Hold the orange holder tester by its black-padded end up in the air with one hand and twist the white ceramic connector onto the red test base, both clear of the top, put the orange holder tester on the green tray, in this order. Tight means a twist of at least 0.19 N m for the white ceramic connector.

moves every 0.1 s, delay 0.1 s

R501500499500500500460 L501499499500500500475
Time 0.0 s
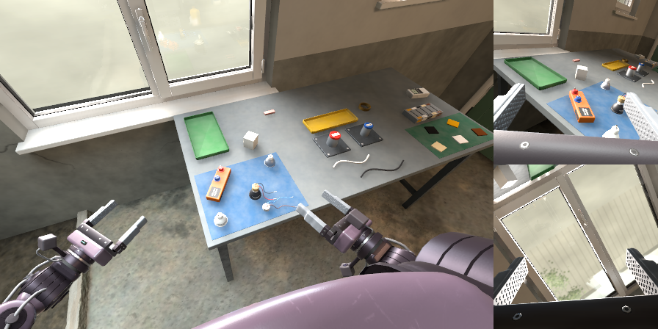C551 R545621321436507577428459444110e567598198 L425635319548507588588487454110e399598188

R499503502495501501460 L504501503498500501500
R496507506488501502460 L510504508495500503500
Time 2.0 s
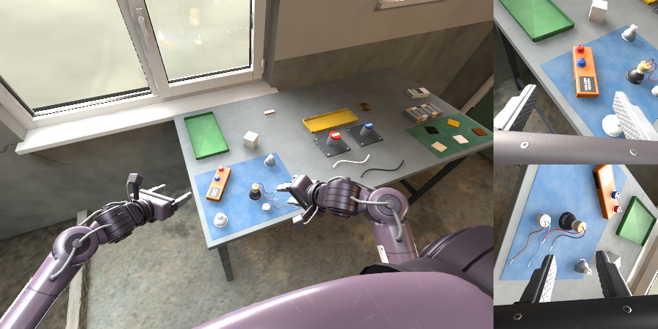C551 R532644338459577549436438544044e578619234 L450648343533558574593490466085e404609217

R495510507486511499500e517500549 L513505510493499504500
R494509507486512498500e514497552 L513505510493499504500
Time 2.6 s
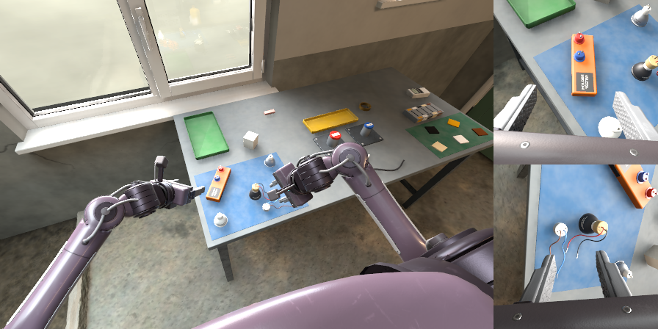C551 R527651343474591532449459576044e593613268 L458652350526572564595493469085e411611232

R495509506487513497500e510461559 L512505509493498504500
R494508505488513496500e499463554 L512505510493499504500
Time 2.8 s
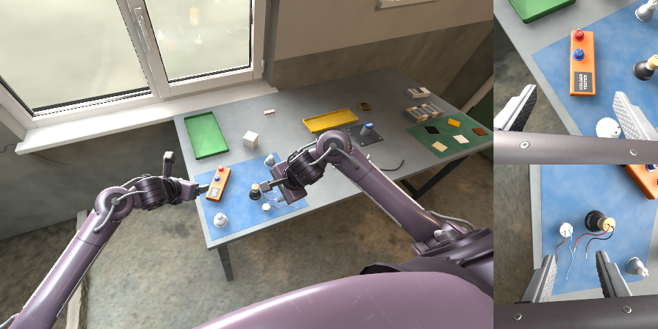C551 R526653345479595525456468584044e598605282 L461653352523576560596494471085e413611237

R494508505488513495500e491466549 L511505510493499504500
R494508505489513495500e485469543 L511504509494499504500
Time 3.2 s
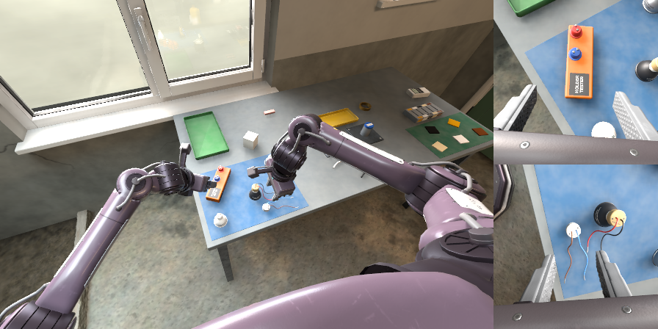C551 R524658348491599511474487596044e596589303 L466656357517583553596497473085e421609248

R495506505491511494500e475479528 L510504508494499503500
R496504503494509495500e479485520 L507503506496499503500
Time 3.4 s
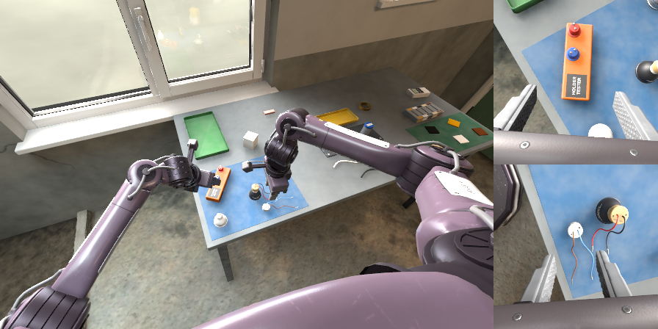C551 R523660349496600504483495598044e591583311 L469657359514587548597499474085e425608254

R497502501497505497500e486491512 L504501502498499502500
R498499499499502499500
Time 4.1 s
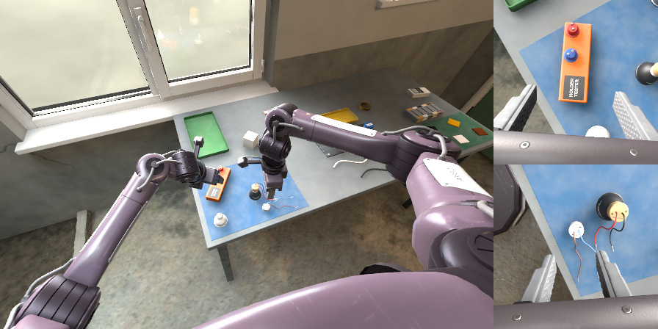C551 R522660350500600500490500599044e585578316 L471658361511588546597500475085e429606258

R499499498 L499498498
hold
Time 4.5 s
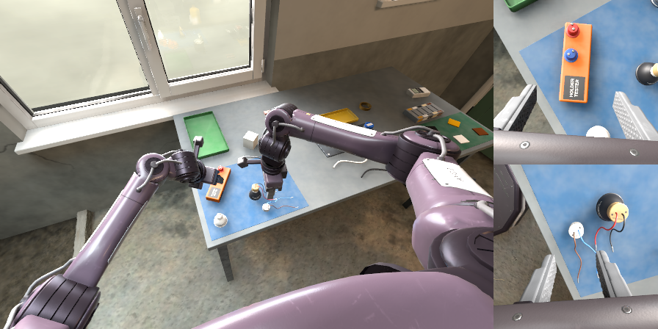C551 R522660350500600500490500599044e585578316 L471657361511588546597500475085e429606257

L499500499
R500505498e498506501 L499505499e502504503
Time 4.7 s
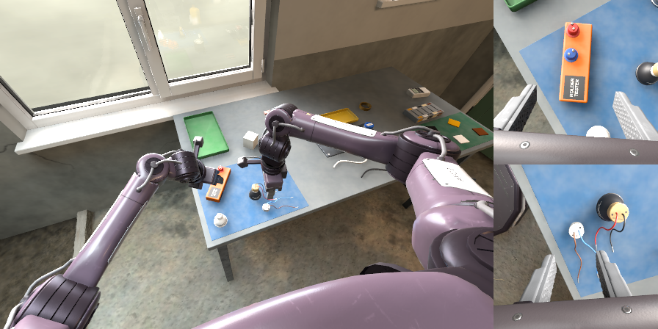C551 R522661350500600500490500599044e585579316 L471657361511588546597500475085e429606257

R500513498e498515501 L499513498e502513503
R500519499e497521501 L500520498e502519502
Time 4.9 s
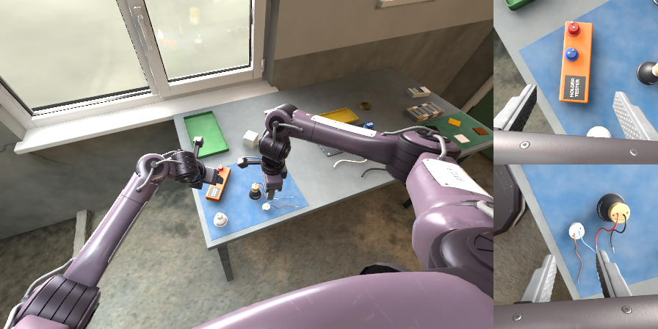C551 R522661350500600500490500599044e585578316 L471658361511588546597500475085e429606258

R499521500e497522501 L500522499500500500500e501519502
R499521499e497521501 L500520499e501518503
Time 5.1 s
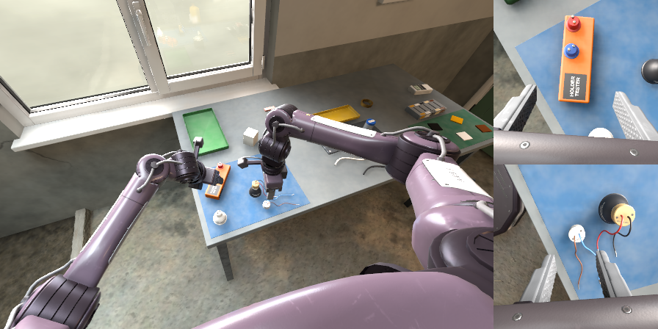C551 R522661350500600500490500599044e585578316 L471658361511588546597500475085e429605257

R500516498e498519501 L499515499e501518503
L499507498e501510502
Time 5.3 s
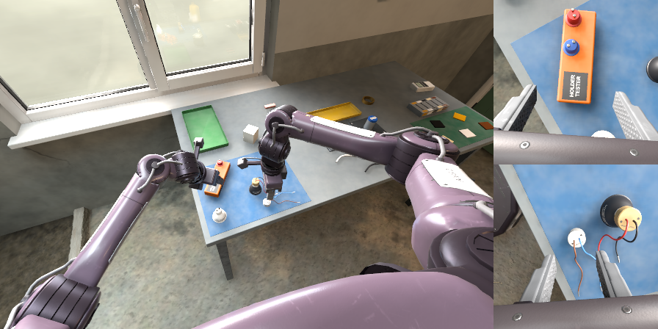C551 R522662350500600500490500599044e585578316 L471658361511588545597500475085e429605257

R500500499 L500500498e501502502
R499499499
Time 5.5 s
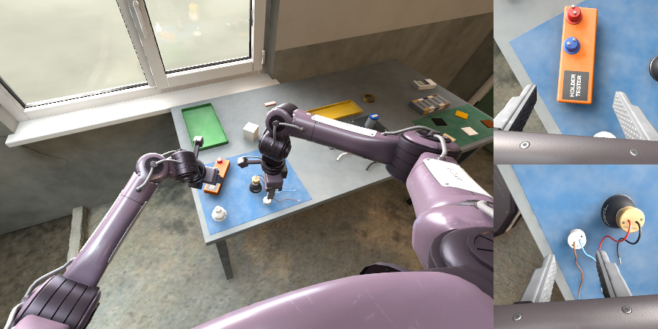C551 R522660350500600500490500599044e586579316 L471657361511588546597500475085e429607257

hold
hold
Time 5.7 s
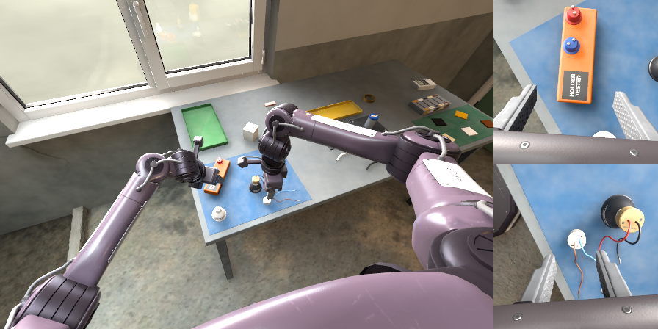C551 R522660350500600500490500599044e585579316 L471657361511588546597500475085e429607258

R500516499500496500500e496499502 L500511503
R500533499500493500500e492499504 L502523506
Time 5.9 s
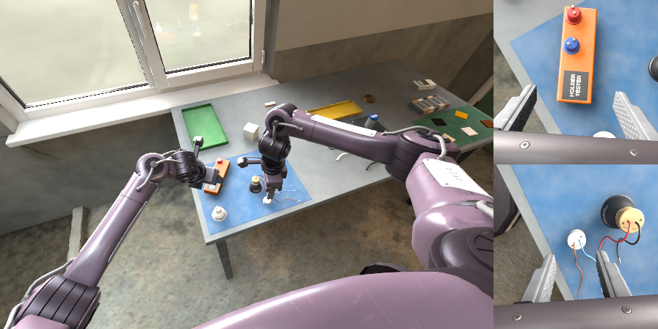C551 R522661350500600500489500599044e585579316 L471658361511588546597500475085e429607258

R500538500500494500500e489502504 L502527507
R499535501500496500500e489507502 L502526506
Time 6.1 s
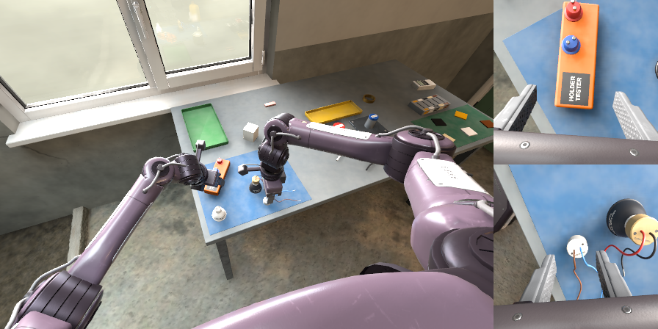C551 R522672350500600500482501598044e583579317 L471666363511588545597500475085e430606259

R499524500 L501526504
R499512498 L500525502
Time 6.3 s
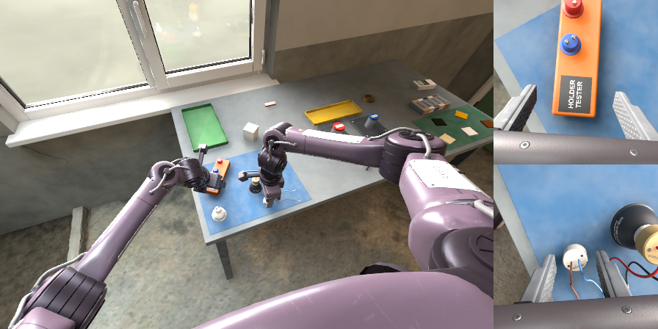C551 R522678350500600499481501598044e582579317 L472670364511588545597500475085e431605260

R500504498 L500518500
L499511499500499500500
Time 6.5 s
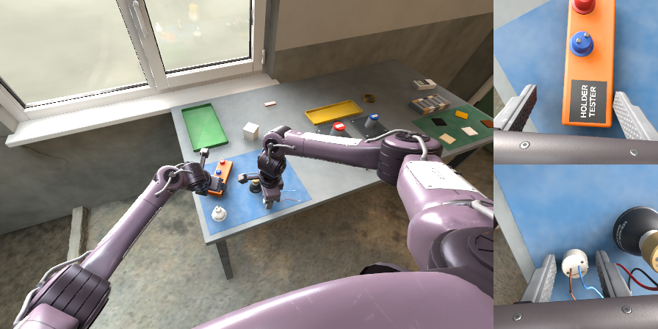C551 R522679350500600499481501598044e581581317 L472676365512588545597500475085e432605261

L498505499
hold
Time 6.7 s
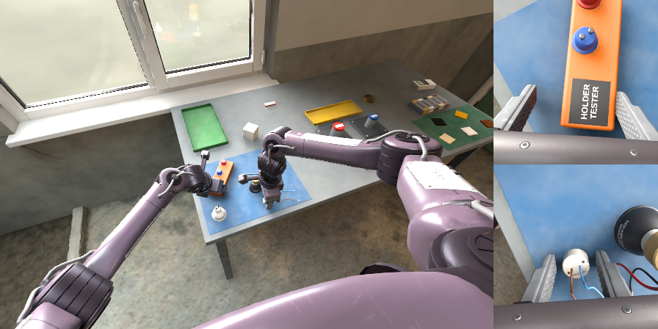C551 R522679351500600500481500598044e581581317 L472678365511588545597500476085e433605262

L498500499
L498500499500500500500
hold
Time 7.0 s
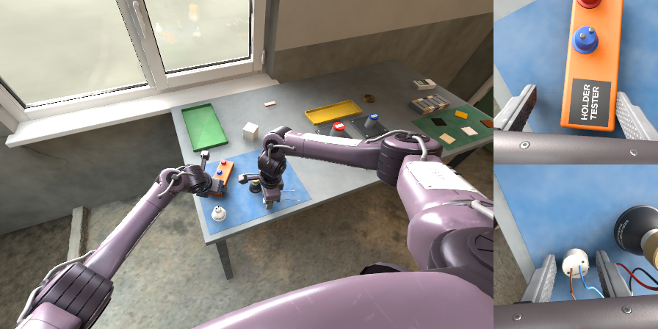C551 R522680351500600500481500598044e581581317 L472678365512588545597500476085e433605261

L499500498
L504500495
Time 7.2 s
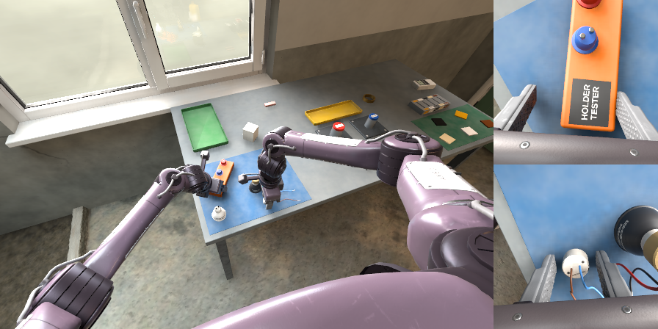C551 R522680351500600500481500598044e581581317 L472678365512588545597499475085e433605261

L510499493500501501500
L509498494
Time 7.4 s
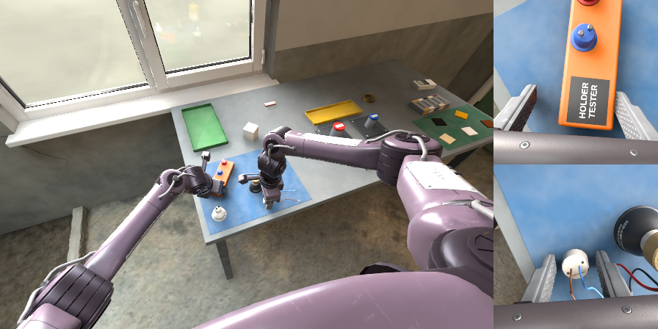C551 R522680351500600499481501598044e581581317 L473678364512589545597500475085e433605261

hold
hold
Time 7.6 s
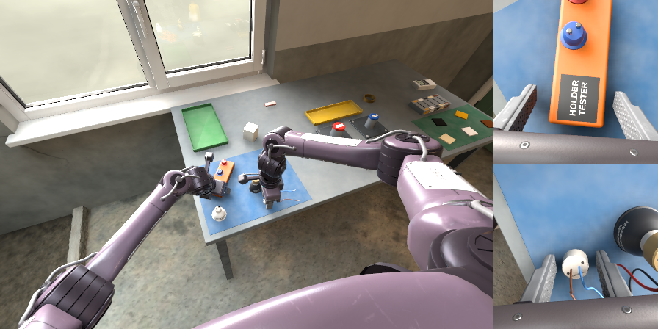C551 R522679351500600500481500598044e581581317 L475678363511589545597500475085e434606261

hold
R499499499500500500460 L499499499500500499460
R499499499500500500460 L500499499500500499460
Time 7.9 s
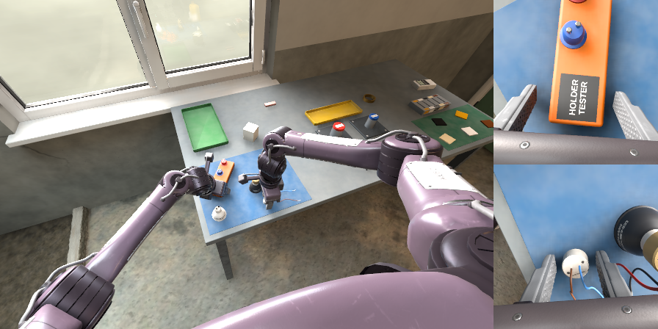C551 R522679351500600500481500598044e581581317 L475678363511589545597500475085e434606261

R500499499500500500460 L500499499500500500460
hold
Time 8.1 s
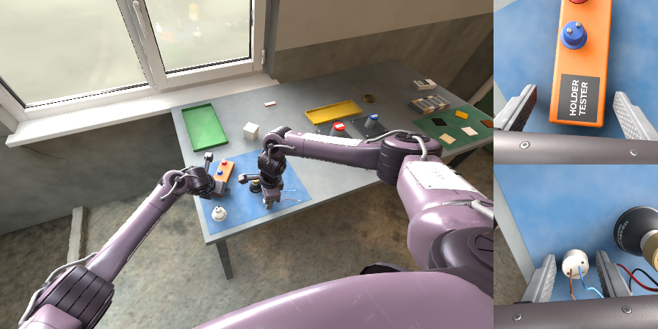C551 R522680351500600499481501598044e581581317 L475678363512589545597500475085e434606261

L499499498501500500460
R500499498501500500469 L499499498501500500460
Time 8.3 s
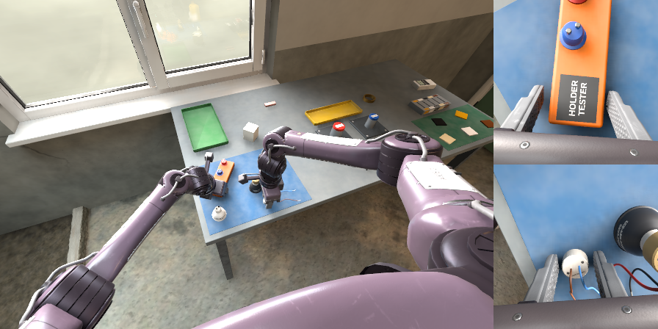C551 R522679351500600499481501598031e581581317 L475678363512589545597500475062e434606261

L499499498500500500490
R499499499 L499500498500500500490
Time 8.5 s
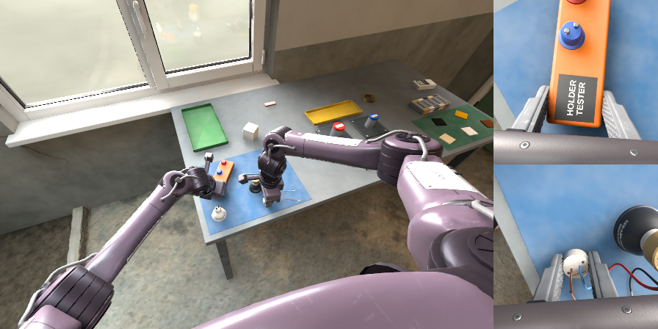C551 R522679350500600500481500598027e581581317 L475678363512588546597500475055e433606260

R499499499 L499499499500500500490
hold
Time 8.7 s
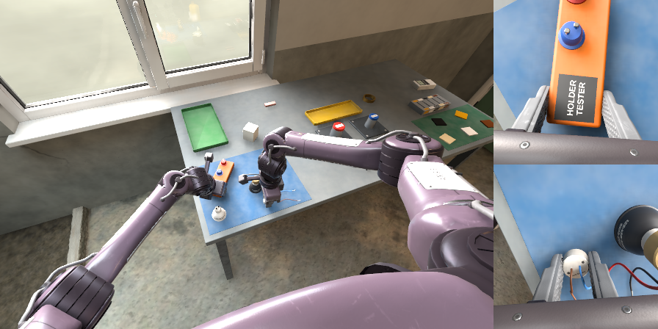C551 R522679351500600500481500598027e581581317 L475678363512588545597500475055e433606260

hold
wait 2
R498479499500499500500 L500482498501501500500
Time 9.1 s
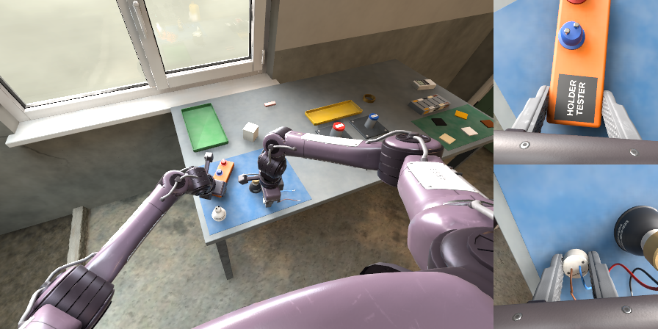C551 R522679351500600500481500598027e581581317 L475678363512588545597500474055e433606261

R496458499 L500465497501502501500
R492450500502499501500e504474508 L500457495502503501500e494499497
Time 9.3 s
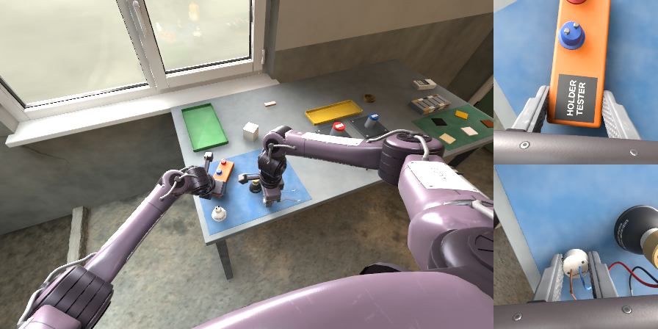C551 R522676350500600500480500598027e582580317 L475675363512588545597500474055e432606260

R488452500503498502500e501466511 L500458492503504501500e494501495
R484454500504496502500e498464512 L501464487504506503500
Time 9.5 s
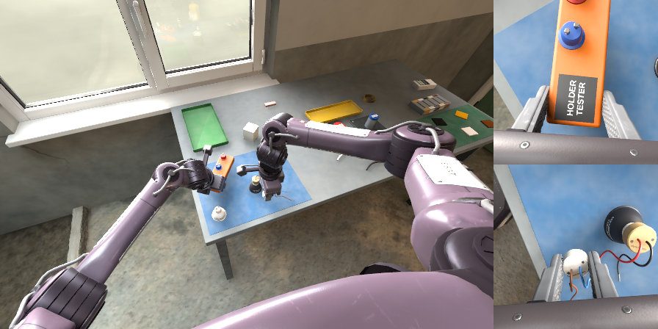C551 R520663351498600502479498598027e584570319 L475664362512588546596502471055e430606258

R482455501504496502500e495464511 L502471482506509505500
R481455501505496502500e494462509 L503481477507510505500
